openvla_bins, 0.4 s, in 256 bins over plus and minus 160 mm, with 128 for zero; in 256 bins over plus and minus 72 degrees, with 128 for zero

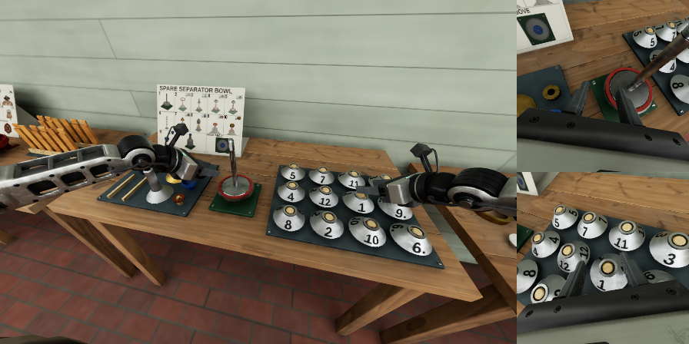R 326 42 505, -29 5 95, 92 -25 30, 57. L -152 -9 548, 53 16 83, 69 49 -53, 46. Camera 444, 0 -78 -63

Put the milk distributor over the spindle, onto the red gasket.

128 128 128 128 128 128 133 56 115 107 127 129 127 106
